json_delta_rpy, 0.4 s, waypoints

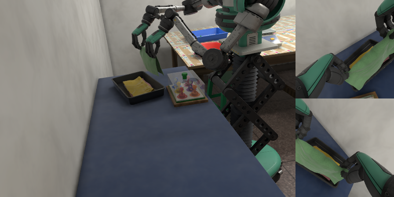R 507 -237 225, 3 4 -100, 94 35 4, 0, tips 16 41 123, 21 54 125, 4 57 125, -12 51 122, -27 53 109. L 455 -49 223, 4 -4 -100, -99 -13 -3, 0, tips 16 -40 124, 21 -53 125, 5 -52 124, -13 -47 121, -28 -49 109. Base. Camera 581 1237 608, -5 -90 -44, -99 11 -11

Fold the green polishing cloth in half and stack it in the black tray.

{"right": {"position": {"x": 1.2, "y": -0.2, "z": -8.4}, "thumb": {"thumb_x": 0.9, "thumb_y": 5.8, "thumb_z": -1.9}, "index": {"index_x": -0.5, "index_y": -5.0, "index_z": -1.9}, "middle": {"middle_x": 0.0, "middle_y": -0.4, "middle_z": -0.1}, "ring": {"ring_x": 0.0, "ring_y": -0.1, "ring_z": 0.0}, "little": {"little_x": -0.1, "little_y": -0.1, "little_z": 0.0}}, "left": {"position": {"x": 2.2, "y": -0.1, "z": -5.3}, "thumb": {"thumb_x": 0.1, "thumb_y": -6.7, "thumb_z": -2.1}, "index": {"index_x": -0.9, "index_y": 5.1, "index_z": -2.1}, "middle": {"middle_x": 0.0, "middle_y": 0.7, "middle_z": -0.3}, "ring": {"ring_x": 0.0, "ring_y": -0.5, "ring_z": 0.0}, "little": {"little_x": 0.1, "little_y": 0.0, "little_z": 0.0}}}
